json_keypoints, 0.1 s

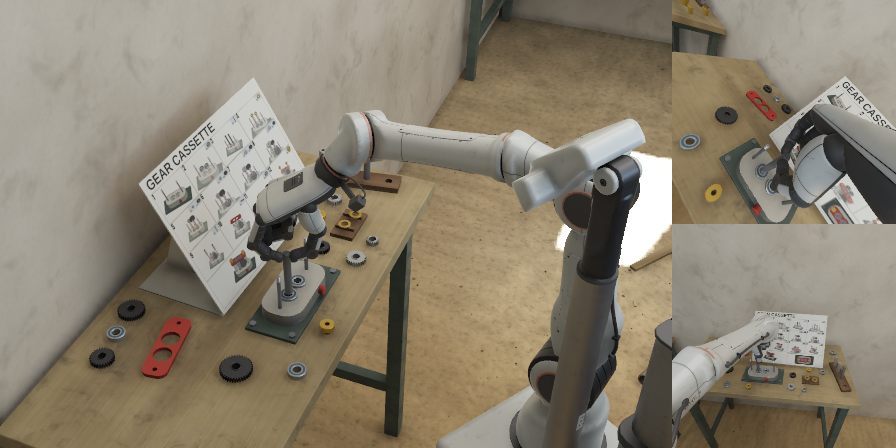R 525 272 120, 3 2 -100, 54 84 3, 1, tips 25 50 154, 26 80 157, 9 64 89, -14 61 79, -31 59 72. Base. Camera -624 947 1246, 65 -44 -62, -57 -82 -1
{"arm": {"points": [521.1, 269.6, 239.7, 519.6, 263.2, 119.4, 530.8, 280.6, 120.1], "thumb": [25.2, 50.0, 154.0], "index": [26.3, 80.0, 156.6], "middle": [9.5, 64.0, 89.2], "ring": [-14.2, 61.0, 79.0], "little": [-31.4, 59.4, 71.9]}, "base": [0.0, 0.0, 0.000]}

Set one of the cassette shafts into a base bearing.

{"arm": {"points": [520.0, 268.4, 232.9, 519.3, 262.8, 112.6, 530.2, 279.6, 113.4], "thumb": [26.7, 60.0, 149.9], "index": [27.9, 70.4, 151.7], "middle": [9.5, 64.1, 89.2], "ring": [-14.4, 61.3, 78.6], "little": [-30.9, 59.3, 71.9]}}
